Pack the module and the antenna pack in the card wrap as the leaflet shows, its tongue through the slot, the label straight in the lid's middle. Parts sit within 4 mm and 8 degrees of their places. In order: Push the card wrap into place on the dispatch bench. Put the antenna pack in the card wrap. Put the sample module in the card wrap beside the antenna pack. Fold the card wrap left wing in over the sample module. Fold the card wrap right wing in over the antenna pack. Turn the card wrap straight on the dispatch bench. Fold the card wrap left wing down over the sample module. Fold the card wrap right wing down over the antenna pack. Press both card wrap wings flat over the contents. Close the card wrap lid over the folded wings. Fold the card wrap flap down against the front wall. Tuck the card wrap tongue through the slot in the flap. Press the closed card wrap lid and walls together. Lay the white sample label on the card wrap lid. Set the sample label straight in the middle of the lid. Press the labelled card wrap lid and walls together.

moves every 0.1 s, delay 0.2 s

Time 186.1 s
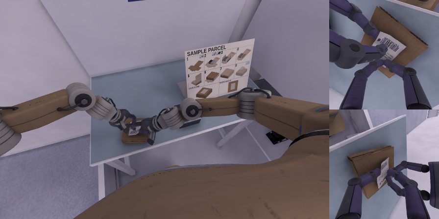C557 R467644313430571510430429511014t500485646i500515647e572585310 L457647323522595521426531440000t500507645i500493647e404563273 E482557

L500504499t500494498i500512494
L500505498t500493497i500515492
L500506498i500516492
L500506498t500494498
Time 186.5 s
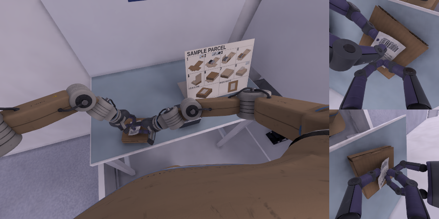C557 R467644313430571510430429511014t500485646i500515647e572585311 L457648323522595521426531440000t500504643i500493646e404564273 E482557

Lt500494498
Rt500500501 Lt500493498
Li500517492
hold
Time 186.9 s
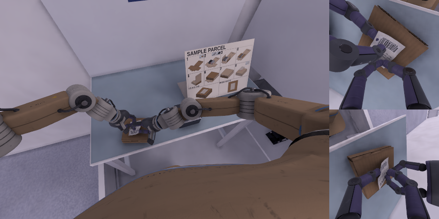C557 R467644314430571510430429511014t500485646i500515647e572585311 L456649323522595522427531440000t500503642i500492646e404564273 E482557

R501499499500500498500 Li500518492
R501499498500499496500 Lt500493498
R501500497499499494500t500500499
R503500497499500493500 Li500519492
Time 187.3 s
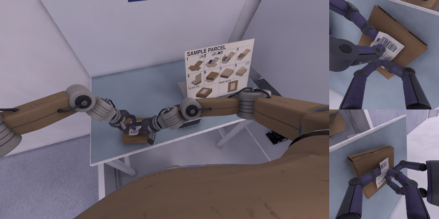C557 R467644314431571510429430511014t500485647i500515647e571585311 L456649323523595522427531440000t500502643i500492646e404564273 E482557

R503499496499500493500 L501506499
R504499493499500493500
R506499492499500493500
R507498491499499494500
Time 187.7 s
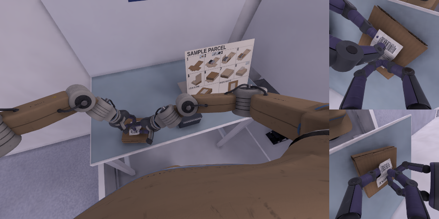C557 R467645313437577509424436511014t500484646i500515647e568583313 L457649323523595521427531440000t500502643i500491647e404564273 E482557

R507498492499499496500
R507498491499500497500
hold
R504498494499499499500t500498500
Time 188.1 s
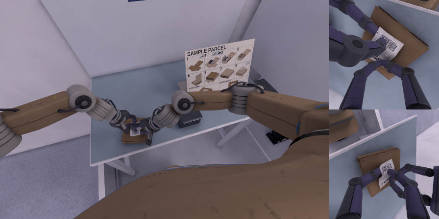C557 R469645312443582509419443511013t500485646i500515647e565582313 L457649323523595522427532440000t500501643i500491647e404564273 E482557

hold
Rt500499500
hold
Rt500501500
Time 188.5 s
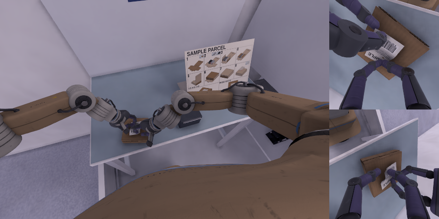C557 R470645310444583508418444512014t500484646i500515647e564582314 L457649323523595522427532440000t500501643i500491647e404564273 E482557

R500499499t500495500i500506500
R504496498t500493500i500508500
R509493497
R516488497500500501500t500497500
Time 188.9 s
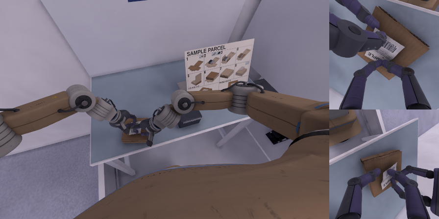C557 R470645310444583508418444512016t500483646i500516647e564582314 L457649323523595522427532440000t500501643i500491647e404564273 E482557

R521484497500500502500e523492505
R524482499501500502500
R525481502501500502500
R522483503
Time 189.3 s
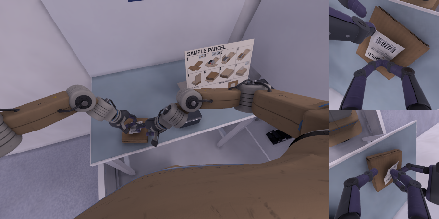C557 R476641309443582508419443512029t500477646i500523647e571580315 L457649324523595522427532440000t500501643i500491647e404564273 E482557

R516487503
R508492501
R504496500
hold
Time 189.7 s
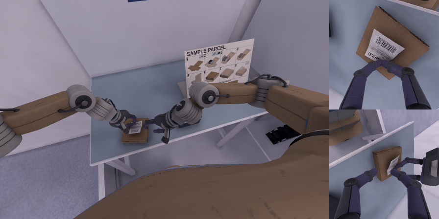C557 R485634311442581509420441511029t500477646i500523647e580576317 L457649324523595522427532440000t500501643i500491647e403564273 E482557

hold
hold
L497506498
L496506498
L494506498
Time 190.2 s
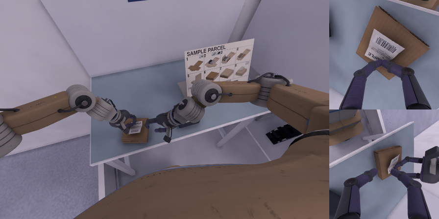C557 R486633311442581509420441511029t500477646i500523647e581576317 L457649324523595522427532440000t500501643i500491647e404564273 E482557

L494506499
L493506499
L493506499
L492506499
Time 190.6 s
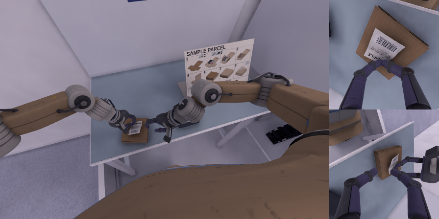C557 R486633311442581509420441511029t500477646i500523647e581576317 L456649324523595522427532440000t500501643i500491647e403564273 E482557

Le501499501
hold
hold
L495506497
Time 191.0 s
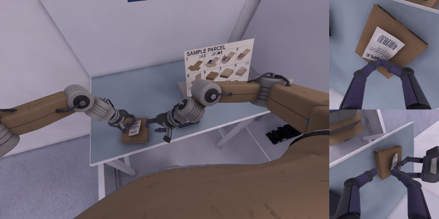C557 R486633311442581509420441511029t500477646i500523647e580575317 L455649324524595522427532440000t500501643i500491647e402564273 E482557

hold
hold
L495505498
L495505499
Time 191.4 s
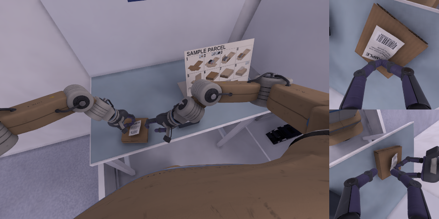C557 R486633311442581509420441511029t500477646i500523647e580575317 L455649324524595522427532440000t500501643i500490647e402563273 E482557

L496504500
L497503500
L497502500
L498501500
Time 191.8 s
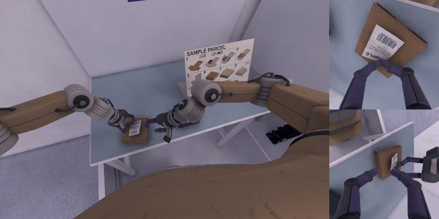C557 R486633311442581509420441511029t500477646i500523647e581575317 L455648324523595522427532440000t500501643i500491647e402563273 E482557

L499500499
L499499499
L499499498
hold
